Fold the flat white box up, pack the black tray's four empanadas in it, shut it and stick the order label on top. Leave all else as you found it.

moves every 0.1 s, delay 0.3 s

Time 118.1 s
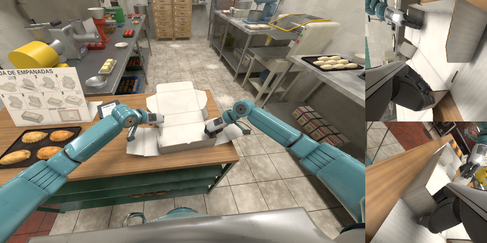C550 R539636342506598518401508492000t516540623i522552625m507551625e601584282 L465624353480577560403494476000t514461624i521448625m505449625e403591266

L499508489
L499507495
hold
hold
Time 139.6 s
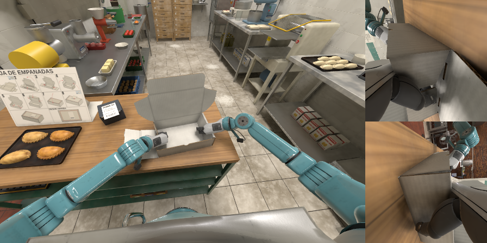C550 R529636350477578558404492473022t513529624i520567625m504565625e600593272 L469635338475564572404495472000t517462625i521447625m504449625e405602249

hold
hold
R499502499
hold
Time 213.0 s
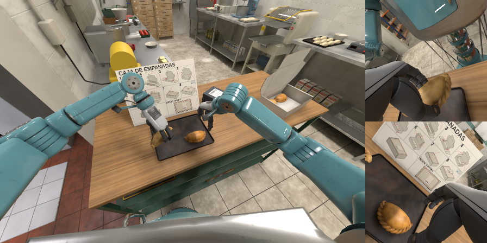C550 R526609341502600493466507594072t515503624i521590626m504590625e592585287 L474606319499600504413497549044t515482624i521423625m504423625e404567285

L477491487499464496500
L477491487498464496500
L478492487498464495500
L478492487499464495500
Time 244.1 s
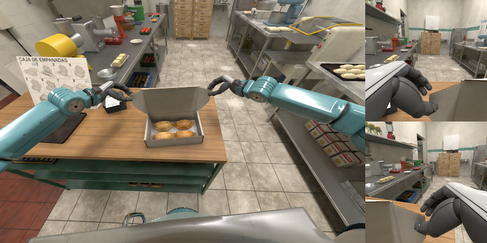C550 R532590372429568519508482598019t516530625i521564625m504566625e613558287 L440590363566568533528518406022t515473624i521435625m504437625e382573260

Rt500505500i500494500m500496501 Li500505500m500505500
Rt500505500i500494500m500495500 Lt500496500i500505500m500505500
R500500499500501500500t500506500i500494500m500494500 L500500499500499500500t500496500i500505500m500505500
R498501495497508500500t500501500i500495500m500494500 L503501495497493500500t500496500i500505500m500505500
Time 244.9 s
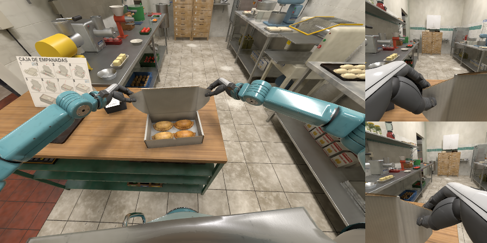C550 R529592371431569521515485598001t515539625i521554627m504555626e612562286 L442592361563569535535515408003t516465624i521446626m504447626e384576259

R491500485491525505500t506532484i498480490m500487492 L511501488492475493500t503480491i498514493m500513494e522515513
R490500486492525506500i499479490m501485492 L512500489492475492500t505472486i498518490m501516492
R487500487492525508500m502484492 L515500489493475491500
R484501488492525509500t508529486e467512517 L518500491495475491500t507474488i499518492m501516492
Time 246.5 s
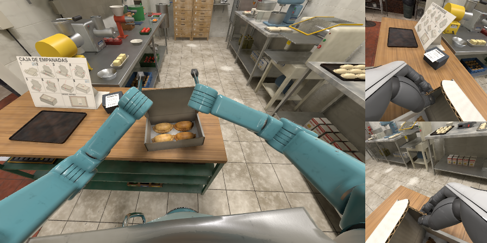C550 R519591358461563567592529526000t514541624i521553626m502557626e578577299 L455592352524563573595471494000t515462624i522449625m503446627e422592275

Rt500499500i500501500m500502500 Lt500502500i501499500m500499500
Rt500499500i500501499m500502500 Lt500502499i500500499m500499499
Rt500498500i500501499m500503500 Lt500502500i500500499m500498500
Rt500491499i500508498m500508499 Lt500508500i500491499m500491499
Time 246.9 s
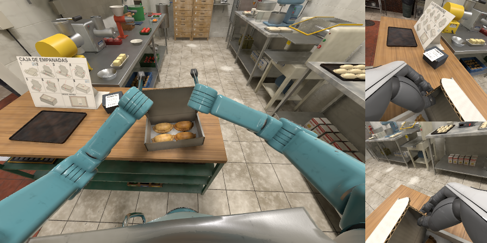C550 R518591358459563566591530527004t514539625i521557627m502559626e578577299 L456592352526563573595470493005t515464624i522445626m504443627e422593275

R499501500499499500500t501486499i500514498m500515499 Lt500514501i501480500m500484498
Rt501483499i500518497m501514498 Lt500517500i500481498m501484498
Rt501482500i500523497m501518498 Lt500518500i498477497m501482497
Rt501482501i500518500m502522498 Lt500518500i498484499m501476497
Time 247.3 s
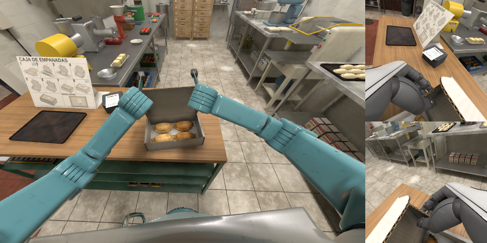C550 R517592358458563565591531528019t514532624i521565625m502567625e578577299 L456592352527563573595469492021t515471624i523436626m504435626e422593275

Rt500481500i500515501m503528497 Lt500519500i499484501m501474496
Rt500486500i500507502m503525497 Lt500512500m500477497
Rm501511499 Lt500505500i500496501m499496501
Rm499494503 Lm499507503
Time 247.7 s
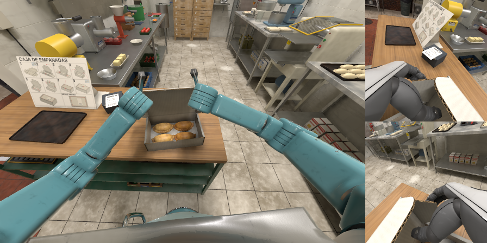C550 R517592358458563565591531528066t515510625i521589624m505594623e578577299 L457592352528563573595469491068t515493624i521412625m505407623e422593275

Rm498487504 Lm499511504
R501501500500498499500m499488503 L499500500500502501500
R504501500500493498500m499493501 L496500499499507502500
R507500500500490497500m500495500 L493500498499511503500
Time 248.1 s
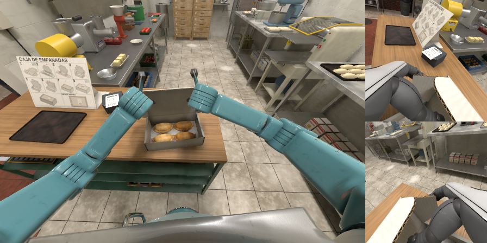C550 R517592358458563565591531528078t515502624i521592625m505599624e578577299 L457592352528563573595469491077t515498624i521408626m504405624e422593275

R508499500501489496500 L492500498500511504500
R508499500501488496500m500499500 L492500498500511504500
R508500499501488496500 L492500498500512504500
R510499499501488496500 L491499497500513505500e476495491
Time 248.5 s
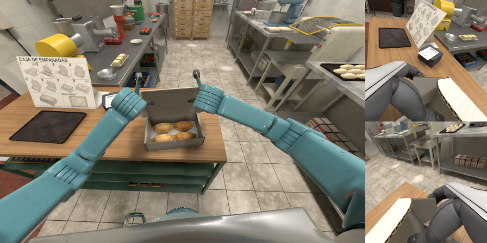C550 R519592358453565560588527540075t515502624i521592625m504592625e584576298 L455592351534565568594473479075t515498624i521408626m504408625e416592273

R512498498502487495500 L489498496501513505500e474493490
R513497497502486494500 L487497495501513506500
R514497497502486494500 L487496494501513506500
R515495496500486491500e524484492 L486495493499514509500
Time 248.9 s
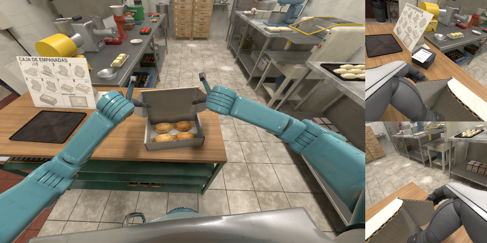C550 R523591357447567552580520556075t515502624i521592625m504592625e594574295 L451592349541567562590479462075t515498624i521408626m504408625e407591269

R518493494497485485500e521478496 L483493490494516514500
R520489493495484480500e517475499 L482490489491517519500
R519487493494483478500e513475501 L483487490490517520500
R516485495496480482500 L486485492493520517500
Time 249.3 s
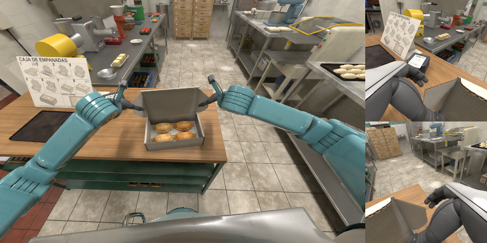C550 R530590355448575540569509572075t515502624i521592625m504592625e604567291 L445590346543575550582490444075t515498624i521408626m504408625e396586265

R513484497499476489500 L488484494497524511500
R509482498502472494500 L491482497501527506500
R507480500503471497500 L493480499502529504500
R504482503503471497500 L496481502502529503500
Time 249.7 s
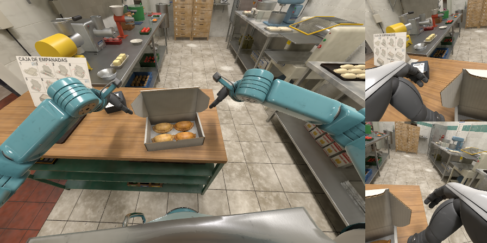C550 R537584352459588523546498589075t515502624i521592625m504592625e611558289 L438584341535588531563502423075t515498624i521408626m504408625e387576264

R501484506503471497500 L498484505502529503500
R497486507503471496500 L501487508502529505500
R493489509504472494500 L505489510503528507500
R488492511505473492500 L510492513503528508500
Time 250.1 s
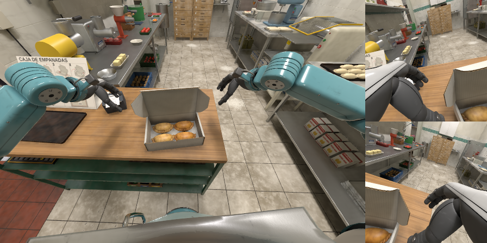C550 R539576352457590508505493600075t515502624i521592625m504592625e618552283 L437577341541590517526507404075t515498624i521408626m504408625e380569260

R485496514505473491500 L512496516503527509500
R483498515505472490500e478495523 L514499518503527510500
R482500515505472490500e475493524 L515500519504528510500
R481500515505473491500e471495524 L515499518504528510500
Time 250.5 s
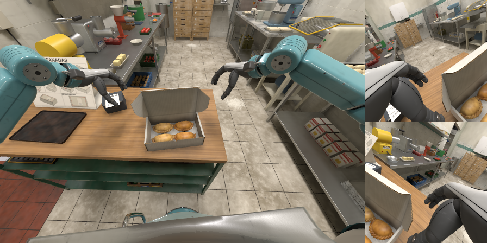C550 R535573356465594498464489593075t515502624i521592625m504592625e613551289 L440573346535594505484511402075t515498624i521408626m504408625e383565267

R481500515505473491500 L516499518504527510500
R481500514506472491500 L516499518504527510500
R481500514506472491500 L516500518503527510500
R482499514505474491500 L515500517503526510500
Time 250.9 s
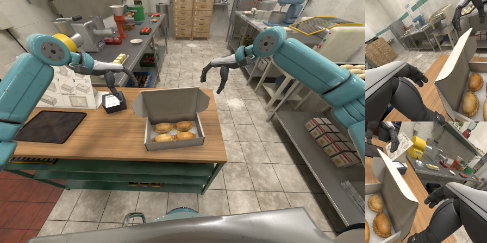C550 R527573363480598493429490570075t515502624i521592625m504592625e601549299 L446573354521598498445510417075t515498624i521408626m504408625e393561279

R484500513505477492500 L513500515503523509500
R489500509504483494500 L509499511503517506500
L504500505502508503500
hold
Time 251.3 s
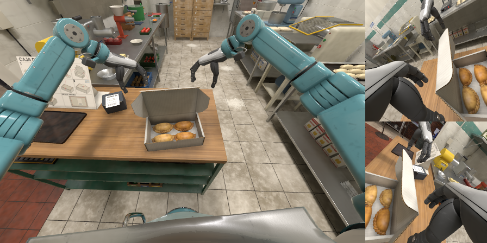C550 R520573368494600496407496538075t515502624i521592625m504592625e584545307 L452573361507600497418503444075t515498624i521408626m504408625e405554290

hold
R500500500500500500500
hold
hold
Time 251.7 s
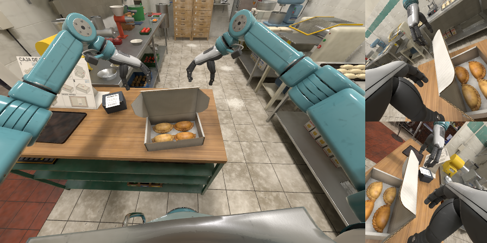C550 R519573369497600497405498531075t515502624i521592625m504592625e581544309 L453573362504600498414502450075t515498624i521408626m504408625e408552292

R499509498t500505500i500494500m500495500 L500509496t500496500i500504500m500505500
R499520496500499500500 L500519493500499501500
R499526495500498499500m500495500 L500525492500498501500t500496500i500504500m500505500
R498525494500499499500t500504500i500497500m500496500 L501525492500497500500t500496500i500504500m500504500
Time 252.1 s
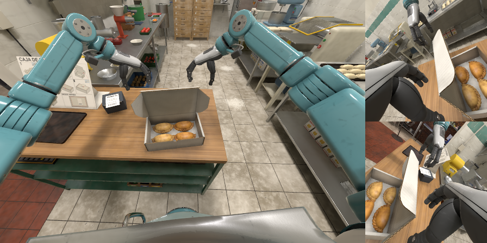C550 R519574369497600497405498531073t515502624i521591625m504591625e581545309 L453574362504600498414502449074t515497624i521409626m504409625e407553291

R497522493500505500500t500506500i500496500m500498500 L503521491500493499500i500501500m500501500
R495516491500511502500t501513500i500491500m500496500 L505516490500488499500t501489500i500507500m500504500
R493511488501517503500t501517498i500488499m500494499e521507491 L509511489501482497500t501500500i500499500m500501500
R490507486501520505500t501498500i501502500m499500500 L513508488502479495500t501493500i500505500m500504500
